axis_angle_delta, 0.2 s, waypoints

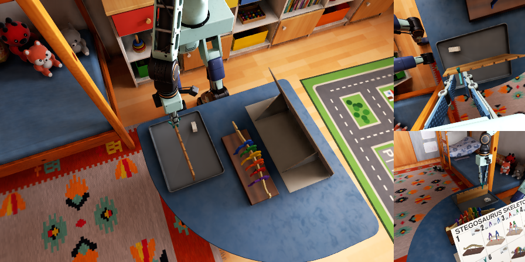R 410 -213 159, 0 0 -100, 100 1 0, 22. Base. Camera 824 -275 949, -38 15 -91, 35 94 0

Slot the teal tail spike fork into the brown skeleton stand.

position: 0.0 0.1 -2.5; rotation: -0.37 -0.90 0.24 0.1
